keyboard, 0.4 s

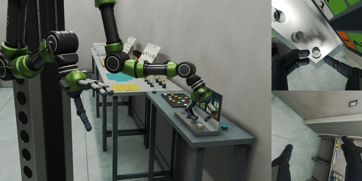R -107 254 731, 65 54 -54, 42 -84 -34, 126, tips 0 -75 146, 12 74 147, -12 74 147. L 298 425 1108, 6 100 -4, 80 -7 -59, 32, tips 0 25 129, 12 -25 131, -12 -24 131. Base. Camera 484, 1 26 97, 100 -3 0

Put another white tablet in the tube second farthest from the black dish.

L> a27 r25 w56 q3 l2
